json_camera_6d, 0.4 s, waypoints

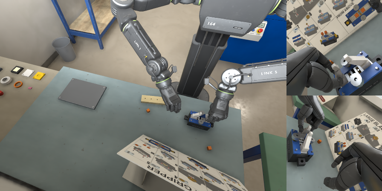R 136 57 648, 15 68 72, 45 60 -66, 14, tips 12 21 105, 12 58 105, 5 36 62, -8 33 56, -18 33 50. L 292 102 653, -2 58 81, 32 -77 56, 1, tips 14 -29 104, 13 -48 105, 6 -38 53, -9 -36 47, -18 -35 43. Base. Camera 677, -1 -54 -84
{"right": {"position": [0.136, 0.057, 0.648], "rotation": [0.881, -0.421, 0.216, 0.450, 0.603, -0.659], "gripper": 0.014, "thumb": [0.012, 0.021, 0.105], "index": [0.012, 0.058, 0.105], "middle": [0.005, 0.036, 0.062], "ring": [-0.008, 0.033, 0.056], "little": [-0.018, 0.033, 0.050]}, "left": {"position": [0.292, 0.102, 0.653], "rotation": [-0.948, -0.267, 0.172, 0.317, -0.768, 0.556], "gripper": 0.001, "thumb": [0.014, -0.029, 0.104], "index": [0.013, -0.048, 0.105], "middle": [0.006, -0.038, 0.053], "ring": [-0.009, -0.036, 0.047], "little": [-0.018, -0.035, 0.043]}, "base": [0.000, 0.000, 0.000]}

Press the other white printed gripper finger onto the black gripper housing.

{"right": {"position": [0.136, 0.056, 0.648], "rotation": [0.881, -0.422, 0.215, 0.450, 0.603, -0.659], "gripper": 0.014, "thumb": [0.013, 0.021, 0.105], "index": [0.012, 0.057, 0.105], "middle": [0.005, 0.036, 0.062], "ring": [-0.008, 0.033, 0.056], "little": [-0.018, 0.033, 0.049]}, "left": {"position": [0.293, 0.107, 0.663], "rotation": [-0.944, -0.279, 0.177, 0.330, -0.764, 0.555], "gripper": 0.000, "thumb": [0.016, -0.048, 0.096], "index": [0.017, -0.028, 0.096], "middle": [0.006, -0.038, 0.053], "ring": [-0.009, -0.036, 0.047], "little": [-0.018, -0.035, 0.043]}, "base": [0.000, 0.000, 0.000]}
